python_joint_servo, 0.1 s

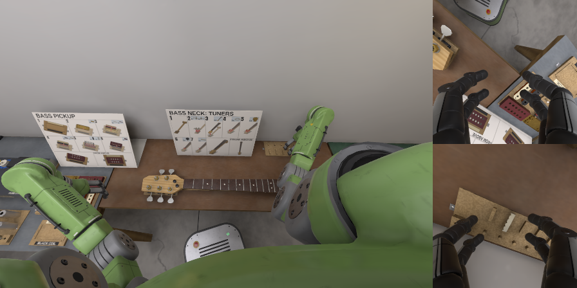R joints 47 18 19 67 132 131 -14, 411 -556 53, 0 0 -100, -15 99 0, 82, tips 18 -52 147, 18 46 147, -18 44 147, -18 -46 147. L joints 35 -24 71 67 116 153 14, 386 410 140, 0 0 -100, -39 92 0, 55, tips 19 36 147, 18 -36 147, -18 -36 147, -18 35 147. Torso joints 832. Base. Head -16 57. Camera 100 -20 786, 52 -15 -84, -28 -96 0
right.servo_j([0.827, 0.312, 0.340, 1.164, 2.309, 2.290, -0.244])
right.gripper.move(0.082)
right.move_thumb(0.018, -0.052, 0.147)
right.move_index(0.018, 0.046, 0.147)
right.move_middle(-0.018, 0.044, 0.147)
right.move_ring(-0.018, -0.046, 0.147)
left.servo_j([0.614, -0.420, 1.243, 1.177, 2.022, 2.671, 0.237])
left.gripper.move(0.055)
left.move_thumb(0.019, 0.036, 0.147)
left.move_index(0.018, -0.036, 0.147)
left.move_middle(-0.018, -0.036, 0.147)
left.move_ring(-0.018, 0.035, 0.147)
torso.move(0.832)
base.move(0.000, 0.000, 0.000)
head.move(-0.279, 0.995)

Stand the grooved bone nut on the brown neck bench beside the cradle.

right.servo_j([0.833, 0.302, 0.363, 1.149, 2.317, 2.281, -0.445])
right.gripper.move(0.065)
right.move_thumb(0.018, -0.043, 0.147)
right.move_index(0.018, 0.035, 0.147)
right.move_middle(-0.018, 0.036, 0.147)
right.move_ring(-0.018, -0.035, 0.147)
left.move_index(0.018, -0.035, 0.146)
